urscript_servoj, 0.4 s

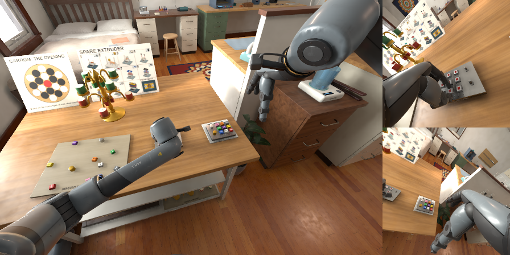R joints 58 70 -24 118 -110 97 -129, 493 -154 1142, 0 0 -100, 100 0 0, 96, tips 17 -13 122, 29 106 123, 6 107 125, -18 107 121. L joints 26 32 -45 104 3 -93 81, 576 163 836, 1 2 -100, -85 -52 -1, 3, tips 16 -31 123, 25 -59 125, 6 -44 72, -13 -40 64. Torso joints 649. Camera 130 5 1404, 69 5 -72, 7 -100 0
servoj([1.0172, 1.2231, -0.4196, 2.0637, -1.9235, 1.6979, -2.2534]) # right
rq_move(0) # right
set_thumb([0.017, -0.013, 0.122]) # right
set_index([0.029, 0.106, 0.123]) # right
set_middle([0.006, 0.107, 0.125]) # right
set_ring([-0.018, 0.107, 0.121]) # right
servoj([0.4452, 0.5607, -0.7817, 1.8161, 0.0565, -1.6178, 1.4190]) # left
rq_move(246) # left
set_thumb([0.016, -0.031, 0.123]) # left
set_index([0.025, -0.059, 0.125]) # left
set_middle([0.006, -0.044, 0.072]) # left
set_ring([-0.013, -0.040, 0.064]) # left
set_torso([0.649])

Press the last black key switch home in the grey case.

servoj([0.4362, 0.5674, -0.7661, 1.8663, 0.0557, -1.6488, 1.4150]) # left
rq_move(243) # left
set_thumb([0.017, -0.031, 0.123]) # left
set_index([0.025, -0.061, 0.125]) # left
set_middle([0.006, -0.044, 0.074]) # left
set_ring([-0.013, -0.040, 0.066]) # left
